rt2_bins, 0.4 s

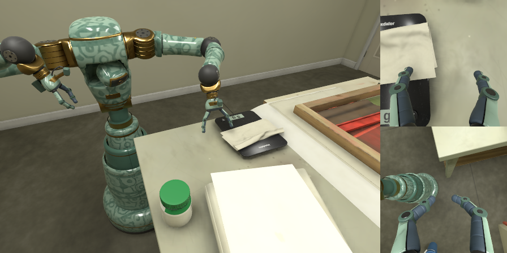R 329 -101 1021, 8 41 -91, 99 -17 0, 22, tips 0 -17 97, 0 16 96. L 454 311 903, 52 -2 -86, -12 -99 -5, 83, tips 0 48 96, 0 -48 97. Camera 949 43 1332, -75 26 -60, 35 94 -2

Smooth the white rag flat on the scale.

0 128 128 128 128 128 128 187 128 128 128 128 128 128 123 124 122 120 131 139 0 128 128 128 128 128 128
